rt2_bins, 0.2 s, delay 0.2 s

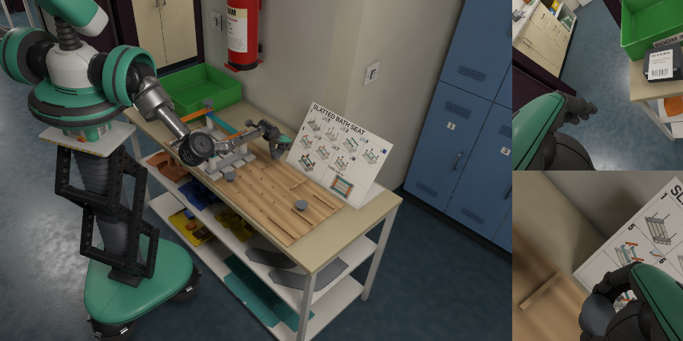R 360 -601 135, 0 -1 -100, 96 -27 0, 28, tips 15 23 124, 24 69 125, 7 65 125, -10 42 59, -22 41 53. L 329 378 331, 0 0 -100, -100 -1 0, 96, tips 15 12 123, 21 -106 124, 4 -106 125, -13 -107 122, -28 -104 102. Base. Camera -978 -984 1220, 72 26 -65, 35 -94 2

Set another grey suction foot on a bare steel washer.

0 131 164 134 128 126 128 221 128 128 128 128 128 128 128 128 128 128 128 128 128 128 127 128 128 128 128 128 128 0 128 128 128 128 128 128 128 128 128 128 128 128 128 128 128 128 128 128
